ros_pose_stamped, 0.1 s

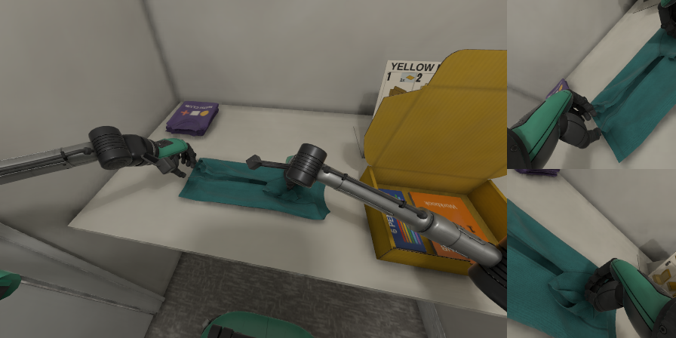R 501 -9 28, 1 -1 -100, 100 1 1, 0, tips 16 42 123, 21 55 124, 4 57 125, -13 58 121, -28 60 110. L 476 296 67, 13 1 -99, -96 24 -12, 22, tips 15 -28 124, 21 -65 125, 4 -65 125, -13 -66 122, -27 -68 109. Base. Head 11 39. Camera 149 17 470, 66 15 -74, 20 -98 -3
right_pose: {position: {x: 0.5006, y: -0.0089, z: 0.0280}, orientation: {x: 0.704, y: 0.710, z: -0.001, w: 0.006}}
right_gripper: {position: 0.0000}
right_thumb: {thumb_x: 0.0159, thumb_y: 0.0418, thumb_z: 0.1227}
right_index: {index_x: 0.0212, index_y: 0.0552, index_z: 0.1244}
right_middle: {middle_x: 0.0041, middle_y: 0.0570, middle_z: 0.1249}
right_ring: {ring_x: -0.0125, ring_y: 0.0582, ring_z: 0.1215}
right_little: {little_x: -0.0280, little_y: 0.0600, little_z: 0.1096}
left_pose: {position: {x: 0.4764, y: 0.2965, z: 0.0671}, orientation: {x: -0.617, y: 0.784, z: -0.037, w: 0.052}}
left_gripper: {position: 0.0225}
left_thumb: {thumb_x: 0.0148, thumb_y: -0.0280, thumb_z: 0.1245}
left_index: {index_x: 0.0210, index_y: -0.0655, index_z: 0.1254}
left_middle: {middle_x: 0.0039, middle_y: -0.0654, middle_z: 0.1251}
left_ring: {ring_x: -0.0126, ring_y: -0.0657, ring_z: 0.1218}
left_little: {little_x: -0.0272, little_y: -0.0678, little_z: 0.1091}
base: {forward: 0.0000, left: 0.0000, turn_left: 0.000}
head: {pan: 0.200, tilt: 0.679}

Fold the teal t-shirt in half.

right_pose: {position: {x: 0.4815, y: -0.0096, z: 0.0277}, orientation: {x: 0.704, y: 0.710, z: -0.001, w: 0.005}}
right_gripper: {position: 0.0062}
right_thumb: {thumb_x: 0.0152, thumb_y: 0.0364, thumb_z: 0.1247}
right_index: {index_x: 0.0212, index_y: 0.0579, index_z: 0.1253}
right_middle: {middle_x: 0.0041, middle_y: 0.0578, middle_z: 0.1259}
right_ring: {ring_x: -0.0126, ring_y: 0.0585, ring_z: 0.1215}
right_little: {little_x: -0.0279, little_y: 0.0608, little_z: 0.1096}
left_pose: {position: {x: 0.4763, y: 0.2965, z: 0.0672}, orientation: {x: -0.617, y: 0.785, z: -0.038, w: 0.052}}
left_gripper: {position: 0.0227}
left_thumb: {thumb_x: 0.0147, thumb_y: -0.0286, thumb_z: 0.1244}
left_middle: {middle_x: 0.0040, middle_y: -0.0649, middle_z: 0.1253}
left_ring: {ring_x: -0.0126, ring_y: -0.0658, ring_z: 0.1218}
left_little: {little_x: -0.0277, little_y: -0.0680, little_z: 0.1092}
